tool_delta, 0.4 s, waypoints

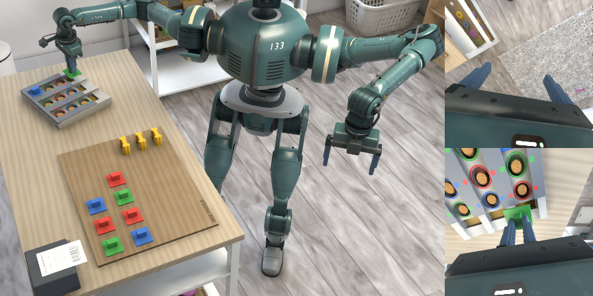R -530 1151 1687, -4 100 6, -66 -7 74, 15. L 358 1006 1041, 0 100 0, 97 0 -26, 110. Base. Camera 2092, 1 67 74, 100 -2 0

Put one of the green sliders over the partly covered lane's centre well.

R485527523498499495494 L500500500 B500500500
